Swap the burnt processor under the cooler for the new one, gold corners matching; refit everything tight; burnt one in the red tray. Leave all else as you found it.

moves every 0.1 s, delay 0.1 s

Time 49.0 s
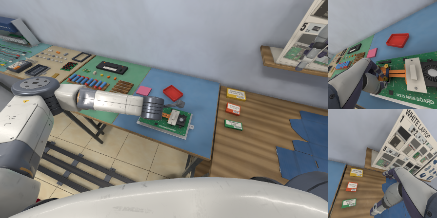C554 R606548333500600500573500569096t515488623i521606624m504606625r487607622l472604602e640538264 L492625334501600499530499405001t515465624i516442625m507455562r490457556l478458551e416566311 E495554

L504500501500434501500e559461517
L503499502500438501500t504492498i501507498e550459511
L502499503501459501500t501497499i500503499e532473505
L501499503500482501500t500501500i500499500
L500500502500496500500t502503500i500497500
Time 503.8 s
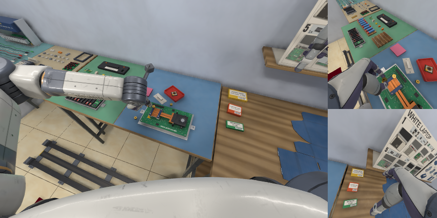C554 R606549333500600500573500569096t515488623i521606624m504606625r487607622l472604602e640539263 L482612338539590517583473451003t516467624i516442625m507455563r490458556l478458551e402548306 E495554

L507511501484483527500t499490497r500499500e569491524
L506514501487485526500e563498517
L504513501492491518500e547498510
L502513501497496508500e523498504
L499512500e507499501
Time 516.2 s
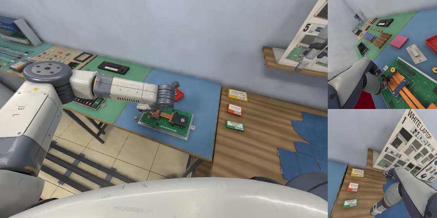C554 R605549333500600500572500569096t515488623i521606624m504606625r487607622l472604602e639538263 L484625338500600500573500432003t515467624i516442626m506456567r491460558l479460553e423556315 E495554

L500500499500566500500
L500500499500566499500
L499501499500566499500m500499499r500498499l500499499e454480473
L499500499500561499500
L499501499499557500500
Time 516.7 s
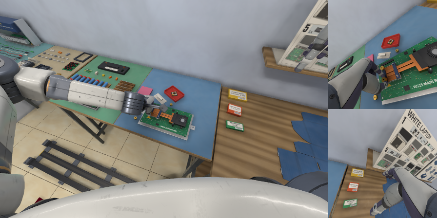C554 R606549333500600500573500569096t515488623i521606624m504606625r487607622l472604602e640538263 L484625338499600500471500404002t516466624i516441626m507456564r490459556l478459551e400545305 E495554

L500501499499546499500e503462495
L500500500500531499500t500492497
L499500500500518499500
L500500500499512499500
L499500500499511499500
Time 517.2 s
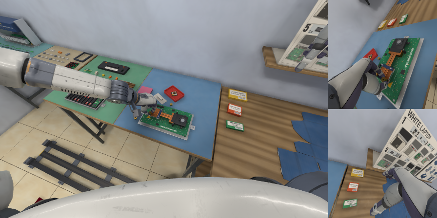C554 R606549333500600500573500569096t515488623i521606624m504606625r487607622l472604602e639538263 L484625338500600500417500444003t515466624i516440626m507455563r490458556l478458551e400529302 E495554

L499500502500510500500e516483503
L499500502501510501500e495508500
L499500501500511501500
L499500500500512500500
L499500500500512500500
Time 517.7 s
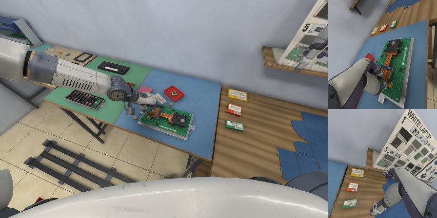C554 R605549333500600500572500569096t515488623i521606624m504606625r487607622l472604602e639538263 L484625338500600500408500461003t515466624i516441626m507455563r490458556l478458551e403526303 E495554

L499500500500512500500e480535495
L499500500500516500500
L498500500500526500500
L498500500500535500500
L499501500500541500500e509531508
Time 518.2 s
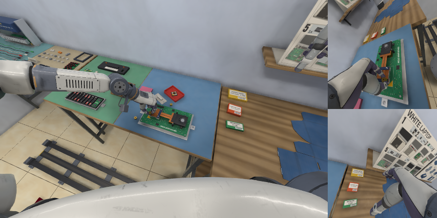C554 R606549333500600500572500569096t515488623i521606624m504606625r487607622l472604602e640538263 L484625338500600500401500487003t515466624i516441626m507455563r490458556l478458551e395543301 E495554

L499501501500550501500
L499500501500559501500e537519522
L499500500500565501500e549513526
L499501501500566500500
L500500501500566500500e557500522
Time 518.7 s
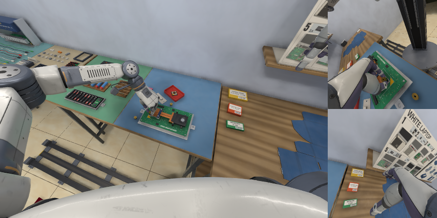C554 R606548333500600500572500569096t515488623i521606624m504606625r487607622l472604602e639538263 L484625338500600500427500568003t515466624i516441626m507455563r490458556l478458551e407555309 E495554

L500500500500566501500
L500500500501566501500e550493513
L500501500501566501500
L500500501501565501500e535489506
L500500500500562501500t501492498i502509497
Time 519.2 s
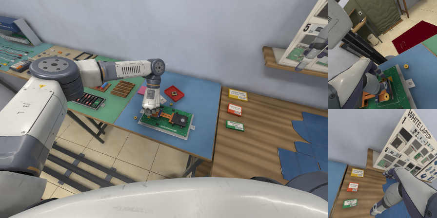C554 R605549333500600500573500569096t515488623i521606624m504606625r487607622l472604602e639538263 L484625338501600500529500596003t515467624i516442626m507455563r490458556l478458551e431554317 E495554

L500500500500542501500t500497499i500503499e515487502
Lt500501500i500499500
L500500501t499503500i499497500
Lt499504500i499496500
hold
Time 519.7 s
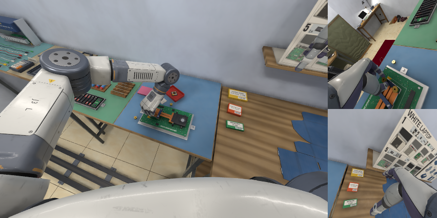C554 R606549333500600500572500569096t515488623i521606624m504606625r487607622l472604602e639538263 L484625338500600500577500563006t515469624i516440626m507455563r490458556l478458551e438550318 E495554

Lt500500499i500497500m500500502r500501502l500501501
Lt500499500i500498500m500502504r500501504l500501503
Lt500500501m500501507l501502506
Lm500500505r500501506
Lm500499504
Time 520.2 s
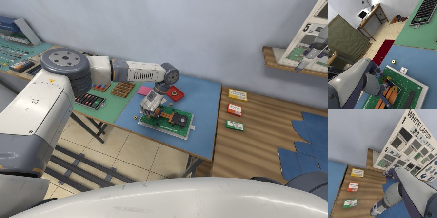C554 R606549333500600500572500569096t515488623i521606624m504606625r487607622l472604602e639538263 L484625338500600500577500564010t515471624i515435626m507457567r490459559l478460554e439550318 E495554

Lr500501505l500500502
Lm499500502r500500502l500500502
Lm499500502r500500502
L500500500500487500500m500500502l500500502
L500500500500463500500
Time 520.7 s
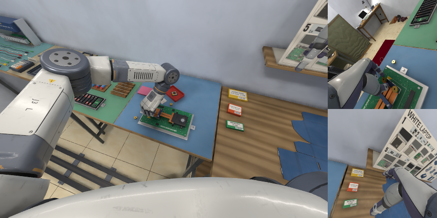C554 R606549333500600500572500569096t515488623i521606624m504606625r487607622l472604602e639538263 L484625338500600500577500564010t515471625i515435626m506456572r490460565l479461558e439550318 E495554

L499501500500444500500m500500501e479511497
L499501500500435500500m500501501
L499500500500435500500e460508492
L499500500500434500500
L500500500500435499500e448502485
